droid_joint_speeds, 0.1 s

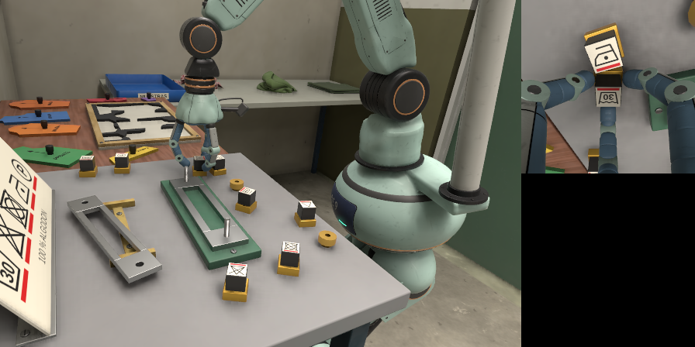R joints -6 15 113 -1 42 -56, 415 43 30, -1 0 -100, 46 89 0, 34, tips 0 -24 147, 22 12 147, -23 13 147. Torso joints 228. Base. Camera 443 774 323, -20 -90 -39, -98 19 8

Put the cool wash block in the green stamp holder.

[0.00, 0.00, 0.00, 0.00, 0.00, 0.00, 0.83, 0.000, 0.000, 0.000, -0.011, -0.007, 0.000, 0.010, -0.005, 0.000, 0.000, 0.000, 0.000, 0.00]
